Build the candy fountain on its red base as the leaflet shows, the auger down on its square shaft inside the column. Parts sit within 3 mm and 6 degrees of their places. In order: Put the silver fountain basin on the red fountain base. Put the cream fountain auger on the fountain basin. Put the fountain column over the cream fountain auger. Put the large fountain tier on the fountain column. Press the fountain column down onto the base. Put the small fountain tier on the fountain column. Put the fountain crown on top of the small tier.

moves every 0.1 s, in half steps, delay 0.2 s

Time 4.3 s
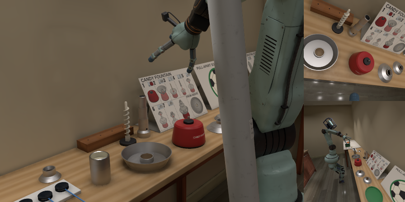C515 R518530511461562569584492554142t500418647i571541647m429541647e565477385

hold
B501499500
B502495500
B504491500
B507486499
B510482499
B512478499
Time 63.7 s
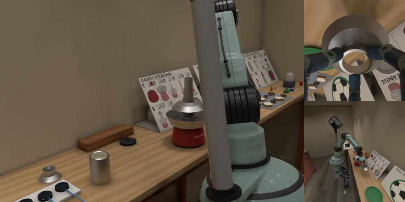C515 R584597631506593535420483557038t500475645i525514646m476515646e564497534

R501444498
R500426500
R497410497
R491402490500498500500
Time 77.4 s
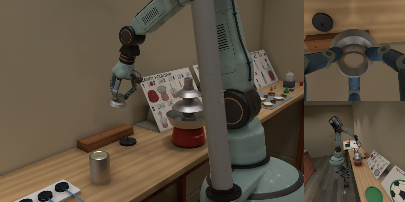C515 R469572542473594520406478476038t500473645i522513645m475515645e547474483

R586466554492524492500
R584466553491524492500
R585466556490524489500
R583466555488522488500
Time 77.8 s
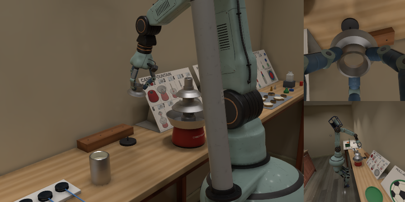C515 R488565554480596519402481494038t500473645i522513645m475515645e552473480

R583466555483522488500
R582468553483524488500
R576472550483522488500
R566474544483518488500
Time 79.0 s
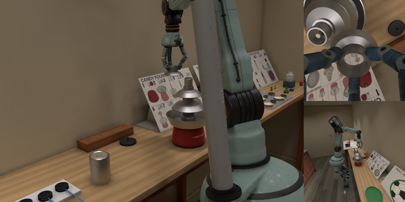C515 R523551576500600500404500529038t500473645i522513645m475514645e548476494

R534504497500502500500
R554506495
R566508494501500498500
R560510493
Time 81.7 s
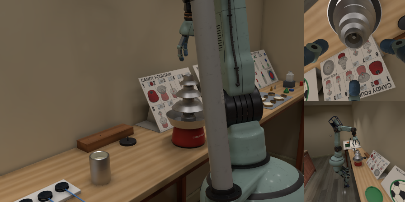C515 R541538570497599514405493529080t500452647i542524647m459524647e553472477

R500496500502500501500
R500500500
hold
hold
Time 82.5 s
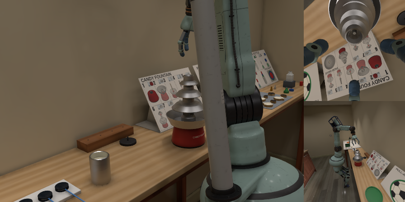C515 R541534569496598517405491529080t500452647i542524647m459524647e554472472

hold
hold
hold
hold
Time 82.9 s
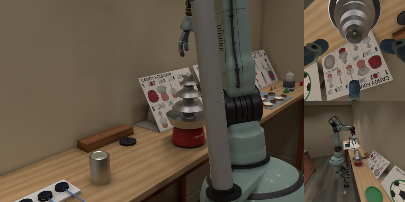C515 R541534569496598517405491529080t500452647i542524647m459524647e554472472

done
